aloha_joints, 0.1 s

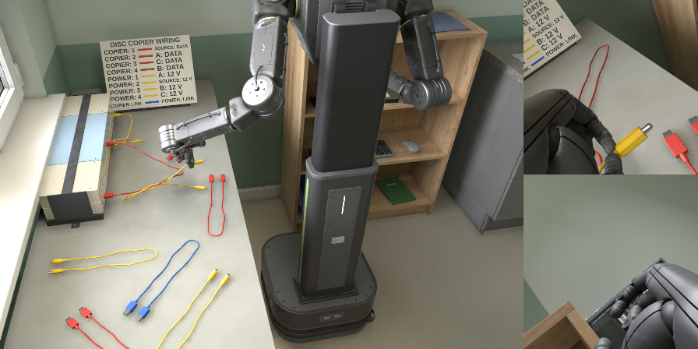R joints -44 7 -6 129 -54 22 42, 335 -104 1048, 83 27 -49, 37 40 84, 12, tips 14 22 90, 14 57 91, 5 36 62, -8 33 56, -18 33 50. L joints -59 8 60 84 100 -72 -87, -35 480 883, -1 -21 -98, -100 4 0, 0, tips 14 -32 91, 16 -44 92, 6 -38 54, -9 -36 48, -18 -35 43. Torso joints 895. Base. Camera -1256 499 1783, 77 -16 -62, -19 -98 1
[-1.031, 0.135, 1.053, 1.468, 1.747, -1.249, -1.521, 0.00, 0.014, -0.032, 0.091, 0.016, -0.044, 0.092, 0.006, -0.038, 0.054, -0.009, -0.036, 0.048, -0.018, -0.035, 0.043, -0.773, 0.130, -0.100, 2.244, -0.944, 0.387, 0.732, 0.15, 0.014, 0.022, 0.090, 0.014, 0.057, 0.091, 0.005, 0.036, 0.062, -0.008, 0.033, 0.056, -0.018, 0.033, 0.050, 0.895, 0.000, 0.000, 0.000]

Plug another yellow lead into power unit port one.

[-1.029, 0.138, 1.053, 1.463, 1.748, -1.250, -1.522, 0.00, 0.018, -0.050, 0.080, 0.020, -0.028, 0.079, 0.006, -0.038, 0.053, -0.009, -0.036, 0.048, -0.018, -0.035, 0.044, -0.773, 0.130, -0.103, 2.244, -0.946, 0.384, 0.731, 0.16, 0.014, 0.022, 0.090, 0.014, 0.057, 0.091, 0.005, 0.036, 0.063, -0.008, 0.033, 0.056, -0.018, 0.033, 0.050, 0.895, 0.000, 0.002, 0.000]
